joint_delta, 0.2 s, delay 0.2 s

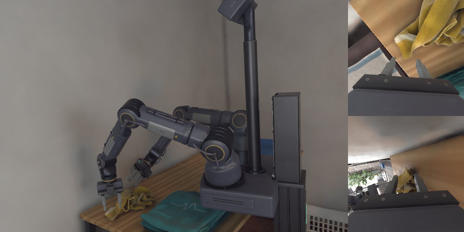R joints 2 82 -17 56 74 55 -40, 662 -56 827, 26 79 -55, -17 -52 -84, 45. L joints 6 64 2 72 -31 46 -32, 579 221 829, 0 0 -100, -75 -67 0, 56. Torso joints 595. Base. Camera -249 1125 1404, 46 -88 -15, -89 -45 -8

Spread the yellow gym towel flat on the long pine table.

R515573509389483541526500 L509546493473495477499500 B500500500
